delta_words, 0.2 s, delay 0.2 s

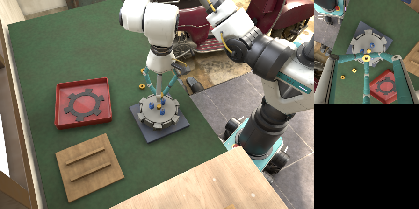R 20 656 520, 0 100 2, -91 1 -41, 18, tips 0 -16 198, 13 8 198, -13 8 198. Camera 787, 1 81 59, 100 -2 0

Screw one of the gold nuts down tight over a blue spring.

R right 11 down 16 near 32 tipnear 1 ccw 12 close 15t500517494i478486490m522487491
